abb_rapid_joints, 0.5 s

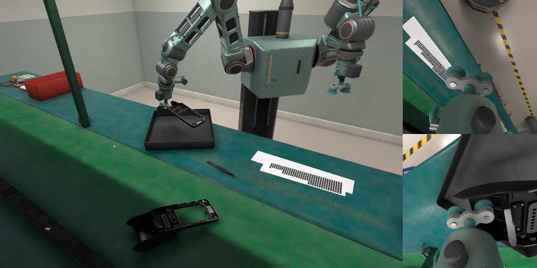R joints 146 15 -77 130 -20 -22 -11, 167 -589 80, -17 -10 -98, 80 56 -20, 0. L joints 140 -10 53 73 59 -60 -7, 528 -37 234, 0 0 -100, 0 100 0, 40. Torso joints 508. Camera 1169 -626 519, -85 17 -50, 21 98 -2
T_ROB_R: MoveAbsJ [145.6,15.1,-76.6,129.9,-20.4,-22.4,-10.6], vmax, fine, tool0;
T_ROB_R: g_MoveTo 0.0;
T_ROB_L: MoveAbsJ [140.1,-10.3,52.8,73.1,59.2,-60.1,-6.7], vmax, fine, tool0;
T_ROB_L: g_MoveTo 40.0;
Set_torso [508.0];

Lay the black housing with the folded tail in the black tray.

T_ROB_R: MoveAbsJ [142.2,16.7,-73.3,130.2,-19.2,-18.1,-8.7], vmax, fine, tool0;
T_ROB_L: MoveAbsJ [140.0,-10.4,52.7,73.0,59.2,-60.1,-6.7], vmax, fine, tool0;
